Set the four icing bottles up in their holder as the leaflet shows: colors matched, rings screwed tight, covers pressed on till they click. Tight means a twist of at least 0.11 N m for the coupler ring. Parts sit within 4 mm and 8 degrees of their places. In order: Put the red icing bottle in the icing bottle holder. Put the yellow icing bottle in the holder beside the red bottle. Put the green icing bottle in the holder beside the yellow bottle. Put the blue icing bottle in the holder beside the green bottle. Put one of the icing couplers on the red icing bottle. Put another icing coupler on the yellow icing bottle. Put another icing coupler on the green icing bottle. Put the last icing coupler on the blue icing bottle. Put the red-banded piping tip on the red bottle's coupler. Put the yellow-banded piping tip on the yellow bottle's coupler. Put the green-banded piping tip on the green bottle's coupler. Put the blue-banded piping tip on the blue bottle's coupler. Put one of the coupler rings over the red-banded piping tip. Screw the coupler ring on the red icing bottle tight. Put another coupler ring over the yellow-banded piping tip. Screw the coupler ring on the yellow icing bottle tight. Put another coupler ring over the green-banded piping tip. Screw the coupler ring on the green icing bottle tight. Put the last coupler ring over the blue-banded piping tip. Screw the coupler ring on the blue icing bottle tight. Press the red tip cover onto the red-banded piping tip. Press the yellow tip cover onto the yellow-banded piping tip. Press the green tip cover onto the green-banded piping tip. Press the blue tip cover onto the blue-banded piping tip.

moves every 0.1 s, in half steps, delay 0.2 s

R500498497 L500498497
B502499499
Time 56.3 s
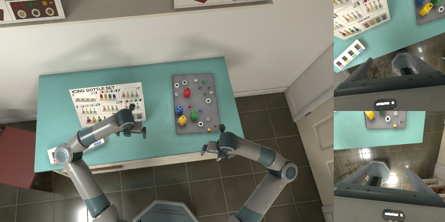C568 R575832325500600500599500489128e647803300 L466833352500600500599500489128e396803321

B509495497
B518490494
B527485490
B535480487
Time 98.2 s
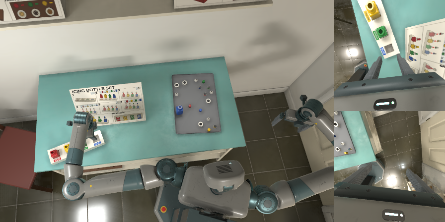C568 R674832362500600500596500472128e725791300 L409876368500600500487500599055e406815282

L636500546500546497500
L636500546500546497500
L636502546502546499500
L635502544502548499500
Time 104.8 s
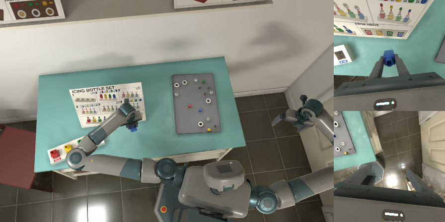C568 R674832362500600500596500472128e725792300 L459882379501600500595499532039e405816317

L360490462501494502500e504496398
L359492465501494502500e506498411
L359492468501494502500e508500430
L360492469500494503500e507498442
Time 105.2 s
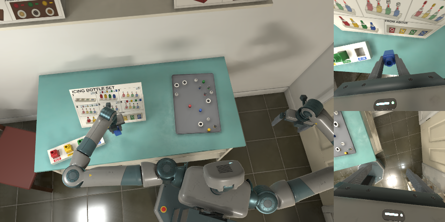C568 R674832362500600500596500472128e725792300 L435881373501600500594499535039e404814296

L369496475500494503500e506496458
L385502478e505498469
L414510484e503502483
L446514490
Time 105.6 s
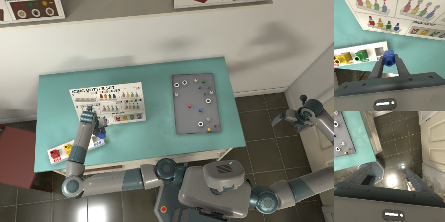C568 R674832362500600500596500472128e725791300 L412880368501600500592499538039e405814284

L472512496
hold
L499500498
hold
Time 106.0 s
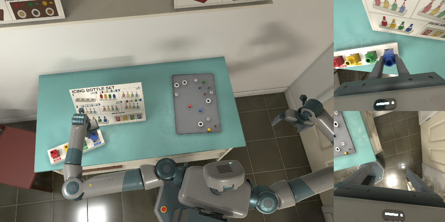C568 R673832362500600500596500472128e725791300 L402883367500600500592500539039e406814282

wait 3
L503496498
hold
L503496498
L503496498
hold
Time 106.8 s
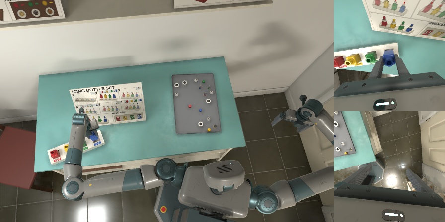C568 R674832362500600500596500472128e725791300 L402883367500600500592500539039e406814282

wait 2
L502508496
L504518495
L504526495
L502526496
L500528497
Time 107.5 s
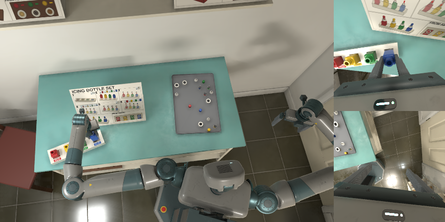C568 R674832362500600500596500472128e725791300 L402884367500600499592500539039e406814282

L500530497
L500530497
L502528499
L502524499e499510506
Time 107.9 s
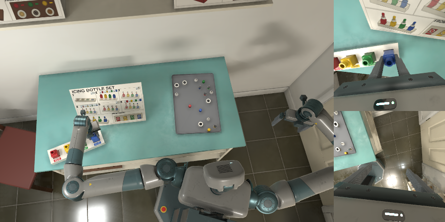C568 R674832362500600500596500472128e725791300 L402890367500600499592500539039e406815282

L502520499
L500512497
hold
hold
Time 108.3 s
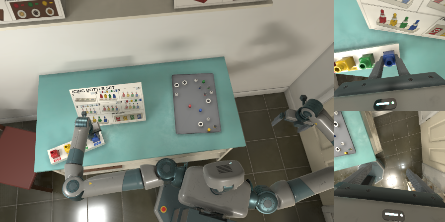C568 R674832362500600500596500472128e725792300 L402895367500600500592500539039e406816283

hold
L500500497500500500513
hold
hold
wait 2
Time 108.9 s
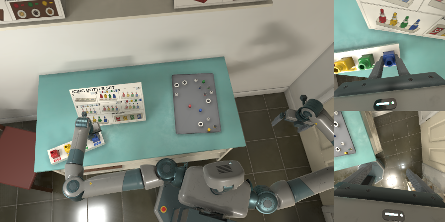C568 R674832362500600500596500472128e725792300 L402895367500600500592500539039e406816283

hold
L502488499
L502472499
L503446498
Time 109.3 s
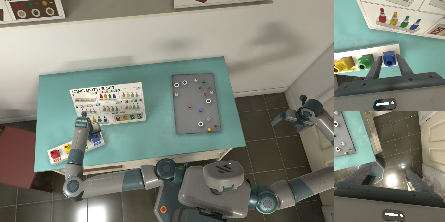C568 R674832362500600500596500472128e725792300 L402896366500600500592500539052e406816283

L503420498e501490492
L516412498e501490494
L542420499e500492500
L581444502500500500476e499492508
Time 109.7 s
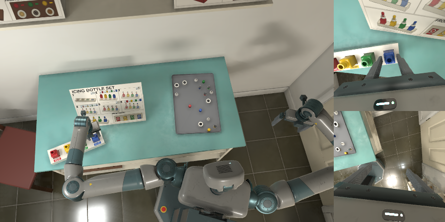C568 R674832362500600500596500472128e725791300 L403886367500600500592500539052e406814281

L619468506e497496522
L647490513e493500538
L661504520e490504560
L666512526e490504587
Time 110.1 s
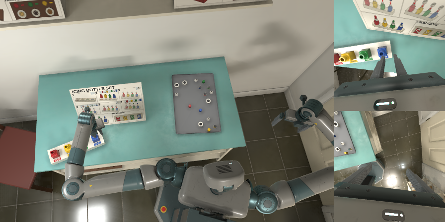C568 R674832362500600500596500472128e725792300 L417878368500600500592500539028e405813284

L667516533e490508612
L664518540e497510637
L663518549e504512656
L660518558e515516675
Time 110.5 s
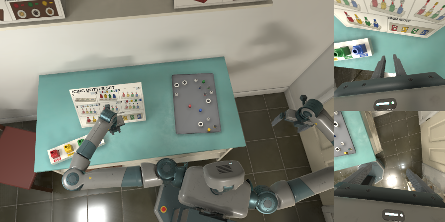C568 R674832362500600500596500472128e725791300 L444880372499600500592501539028e404814301

L656518566
L652518574
L648518582
L641518590
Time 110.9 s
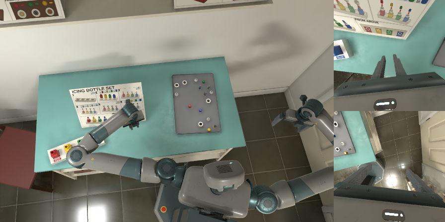C568 R674832362500600500596500472128e725792300 L468882381499600500592501539028e406817323

L637518598
L630518605e599520661
L625516612
L617516618
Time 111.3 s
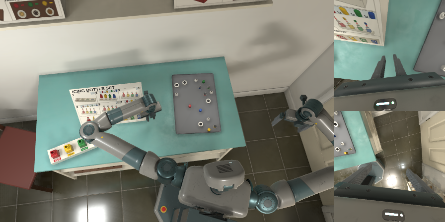C568 R674832362500600500596500472128e725791300 L492886396499600499592501539028e418821355

L612516624
L604516627
L598516632
L584518624
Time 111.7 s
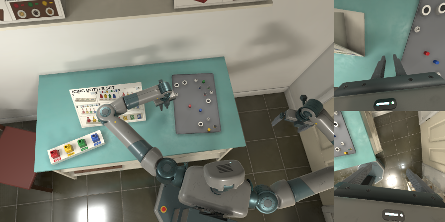C568 R674832362500600500596500472128e725792300 L512889416500600499592501539028e436824379

L569520613
L550522588e575508544
L531524559
L515520534
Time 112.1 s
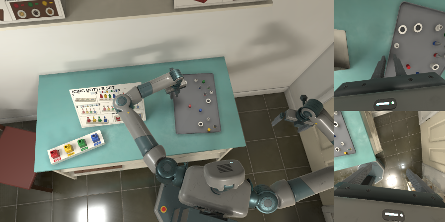C568 R674832362500600500596500472128e725792300 L528892437500600498592501539028e455827394

hold
hold
hold
hold
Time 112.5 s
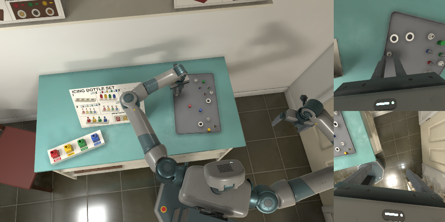C568 R674832362500600500596500472128e725791300 L533896445500600499592500539028e462828397

hold
hold
L496498498
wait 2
L497500500
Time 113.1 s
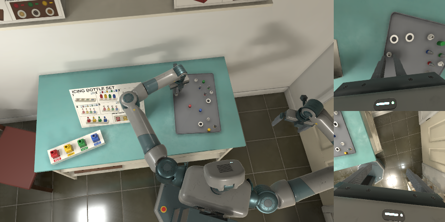C568 R674832362500600500596500472128e725791300 L532896446500600500592500539028e462828397

hold
hold
L499498498
hold
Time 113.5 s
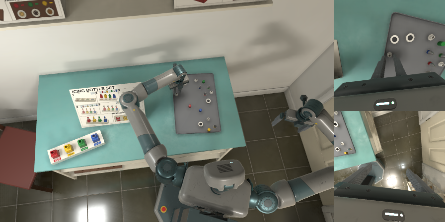C568 R674832362500600500596500472128e725791300 L532897446500600500592500539028e462828397

L500510497
L502522499
L502536499
L500540500
L499534498
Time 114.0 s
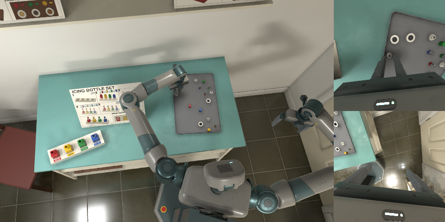C568 R674832362500600500596500472128e725791300 L532900446500600500592500539028e462830397

L499522498
hold
L500504497
hold
